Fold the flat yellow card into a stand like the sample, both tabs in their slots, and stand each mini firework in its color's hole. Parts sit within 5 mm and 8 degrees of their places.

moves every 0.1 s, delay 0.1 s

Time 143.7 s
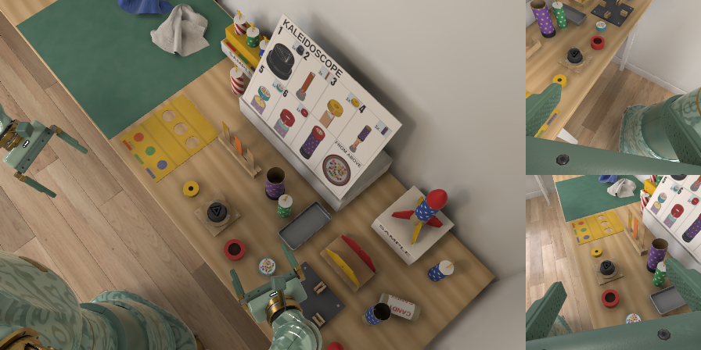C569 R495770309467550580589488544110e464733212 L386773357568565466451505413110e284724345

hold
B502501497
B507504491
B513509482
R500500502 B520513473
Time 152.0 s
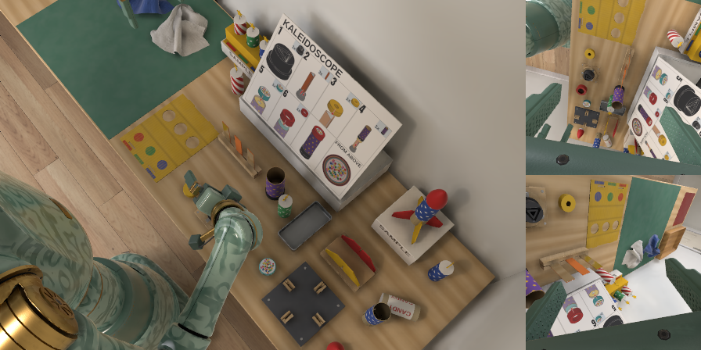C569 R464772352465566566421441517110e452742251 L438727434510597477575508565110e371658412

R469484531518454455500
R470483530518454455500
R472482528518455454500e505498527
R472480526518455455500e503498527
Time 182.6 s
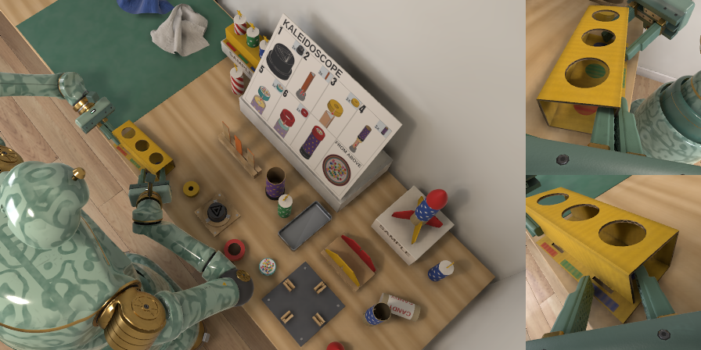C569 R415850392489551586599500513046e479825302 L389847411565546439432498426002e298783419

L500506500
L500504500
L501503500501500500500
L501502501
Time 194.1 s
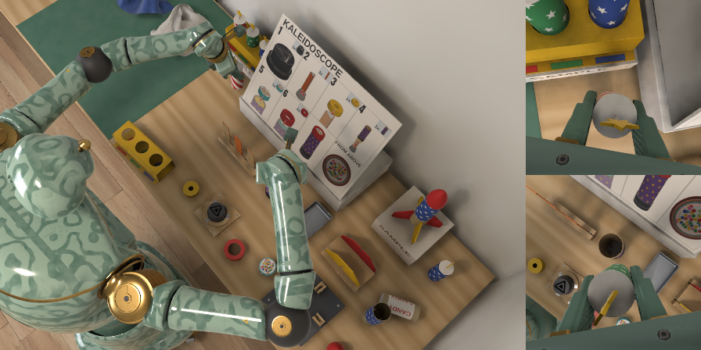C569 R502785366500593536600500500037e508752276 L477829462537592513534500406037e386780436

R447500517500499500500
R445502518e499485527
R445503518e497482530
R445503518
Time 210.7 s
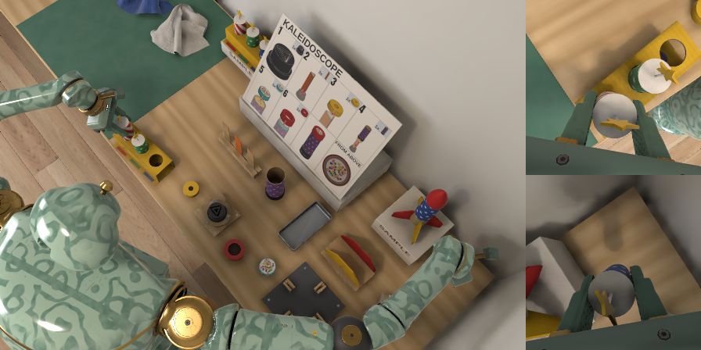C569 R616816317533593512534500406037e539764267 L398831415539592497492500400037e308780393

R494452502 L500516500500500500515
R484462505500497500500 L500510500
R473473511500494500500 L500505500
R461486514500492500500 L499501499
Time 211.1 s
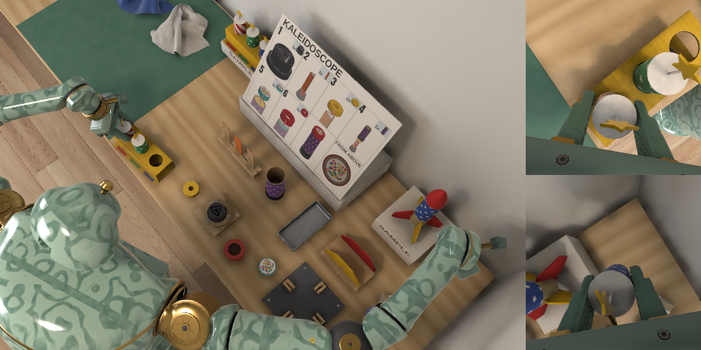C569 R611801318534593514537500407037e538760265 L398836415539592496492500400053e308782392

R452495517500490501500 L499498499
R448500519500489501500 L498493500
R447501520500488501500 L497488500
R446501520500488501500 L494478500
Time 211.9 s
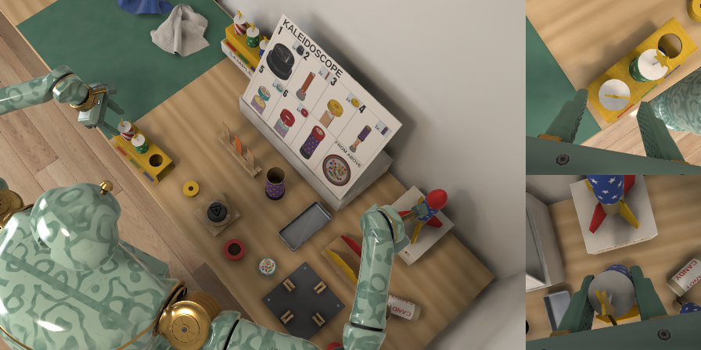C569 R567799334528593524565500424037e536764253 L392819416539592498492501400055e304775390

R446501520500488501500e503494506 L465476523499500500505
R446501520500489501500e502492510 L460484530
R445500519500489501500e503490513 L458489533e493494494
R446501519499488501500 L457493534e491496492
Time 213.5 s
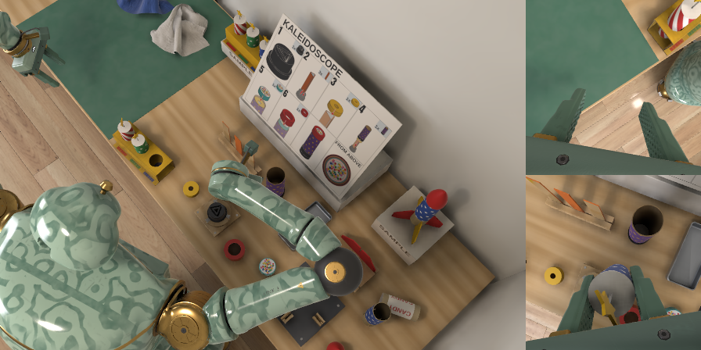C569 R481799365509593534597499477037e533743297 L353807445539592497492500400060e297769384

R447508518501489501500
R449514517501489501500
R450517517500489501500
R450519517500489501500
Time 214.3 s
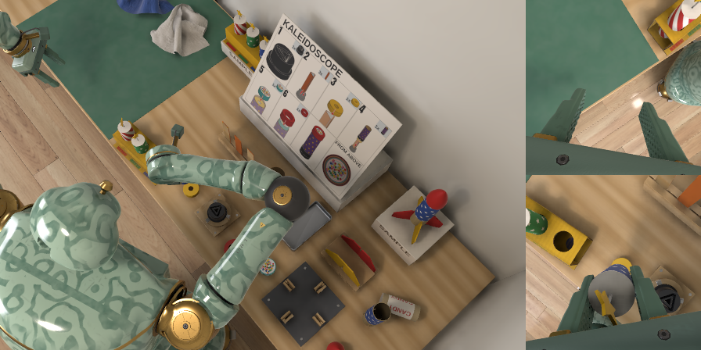C569 R437813380498593535600499508037e505747338 L353807445539592497492500400060e297769384

R456517515500490501500
R466513511500493501500
R477509507501495501500
R489504503
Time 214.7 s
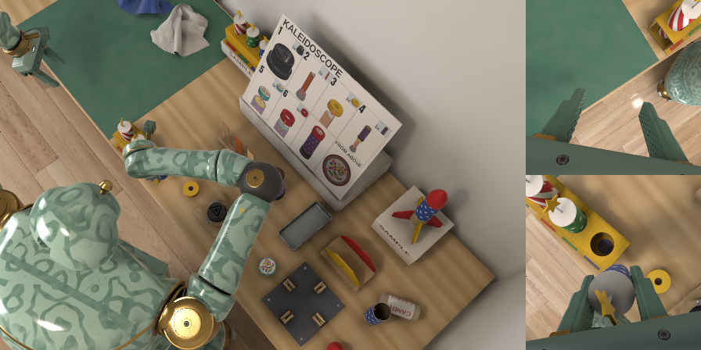C569 R422819385494593535598499519037e494753346 L353807445539592497492500400060e297769384

R497501501
hold
hold
R498500505
R497501512
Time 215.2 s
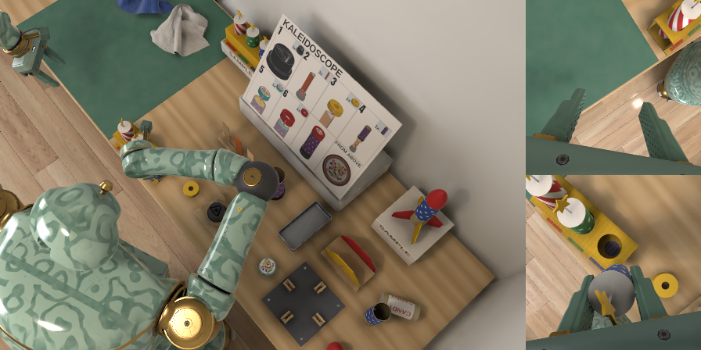C569 R421819385493593536598500520037e493754346 L353807445539592497492500400060e297769384

R494503520
R493504524
R494505522
R496505516
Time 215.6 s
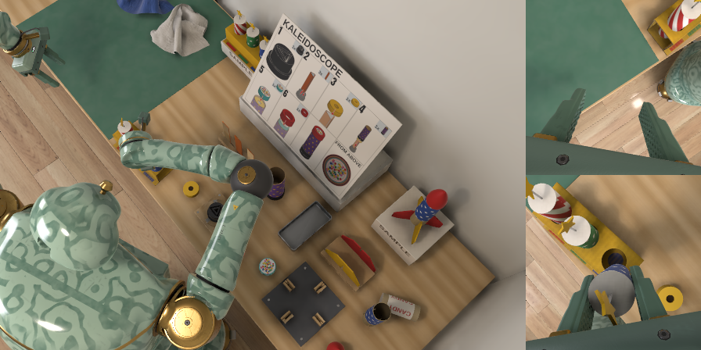C569 R419821394493593535598500520037e488757349 L353807445539592497492500400060e297769384

R498507508
R499508502
R499507499
R500505499
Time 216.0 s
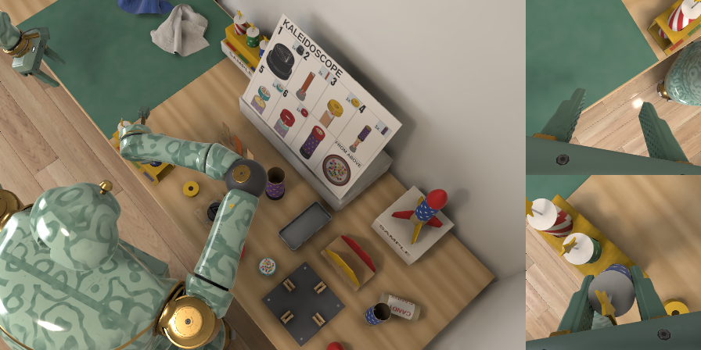C569 R418824397493593535598500520037e487760349 L353807445539592497492500400060e297769384

hold
hold
hold
hold
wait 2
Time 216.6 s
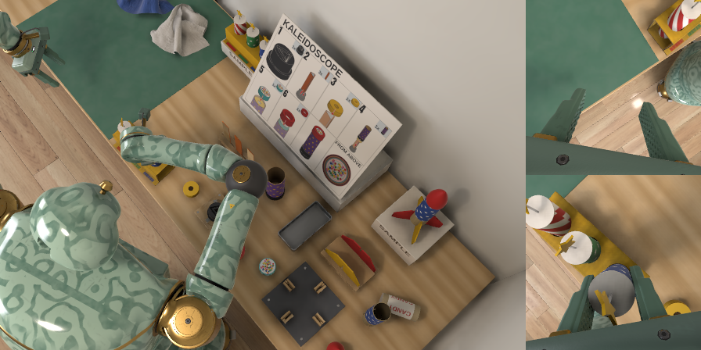C569 R418825397493593536598500520037e487761349 L353807445539592497492500400060e297769384

R500499499
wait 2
R500504499
R500509499
R500516499
R500521499500500500510
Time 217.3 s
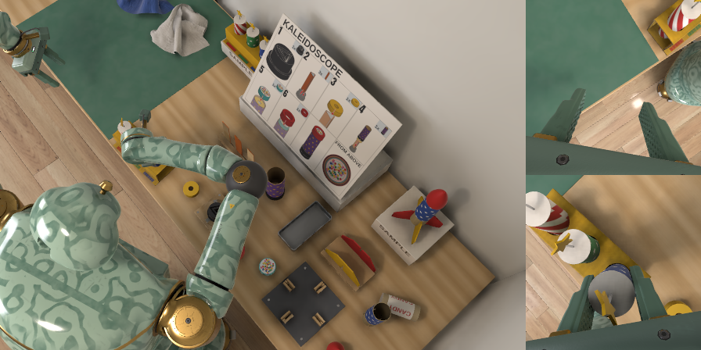C569 R418829397493593535598500520037e487763350 L353807445539592497492500400060e297769384

R500521499500500500505
R500516500500500500504
R500510500
R500505499
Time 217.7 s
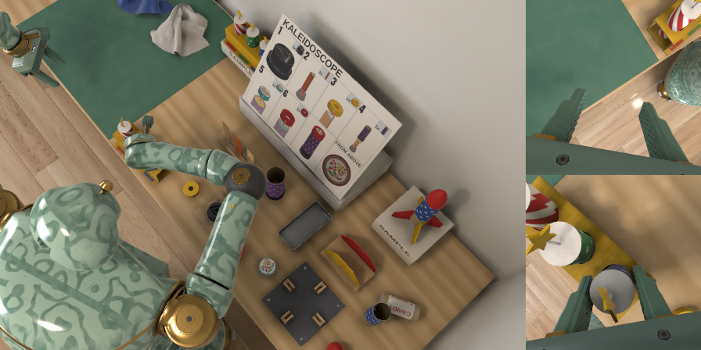C569 R418836397493593535598500520052e487768350 L353807445539592497492500400060e297769384

hold
R500498499
R500493499
R500486497
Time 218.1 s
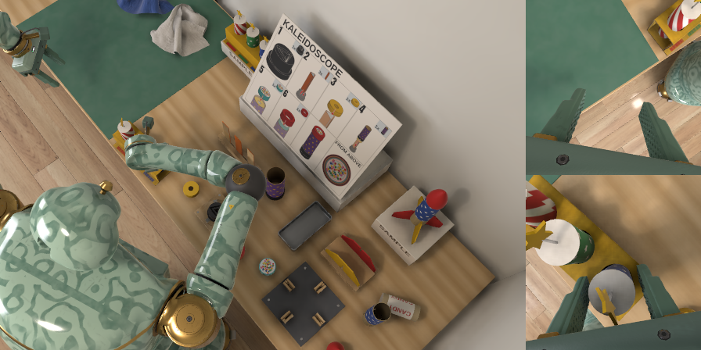C569 R418836397493593535598500520052e487768350 L353807445539592497492500400060e297769384

R501476494
R502467491
R502458488
R503452486
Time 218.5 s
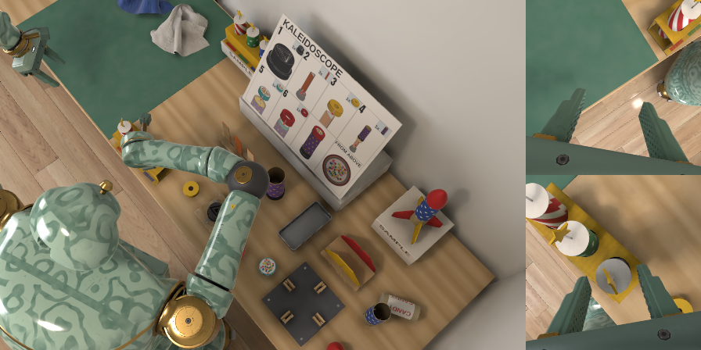C569 R419825394493593536598500520052e488761349 L353807445539592497492500400060e297769384

R503449485
R503452485
R502463488
R501476492
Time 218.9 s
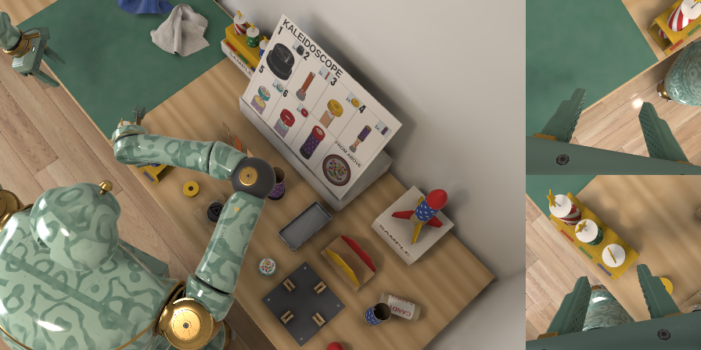C569 R420805388493593536598500520052e491747345 L353807445539592497492500400060e297769384

R501488496
hold
R500499500
hold
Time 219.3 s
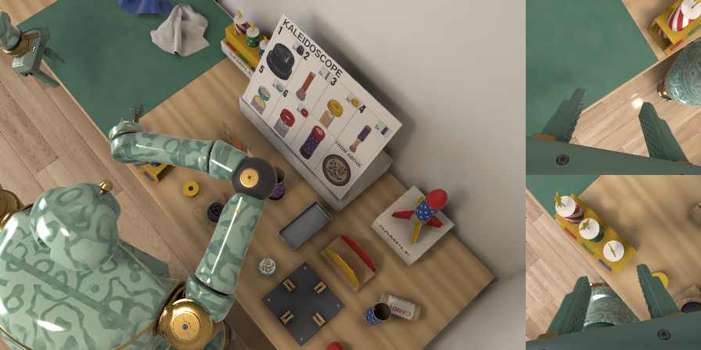C569 R420800387493593535598500520052e492742343 L353807445539592497492500400060e297769384

hold
hold
hold
hold
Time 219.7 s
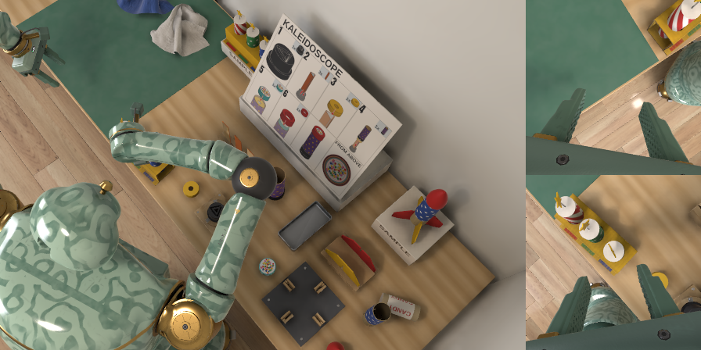C569 R420800387493593535598500520052e492743343 L353807445539592497492500400060e297769384

hold
hold
hold
hold
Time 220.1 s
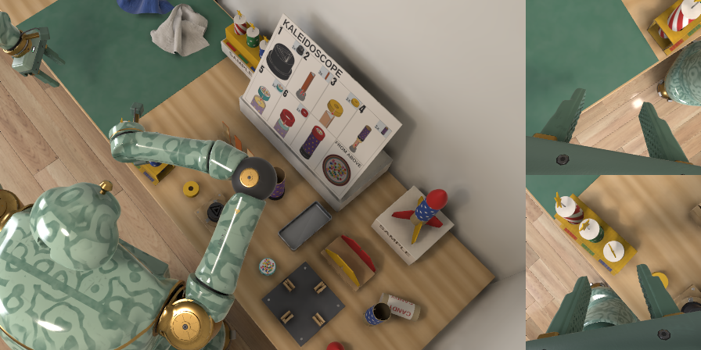C569 R420800387493593535598500520052e492743343 L353807445539592497492500400060e297769384

done
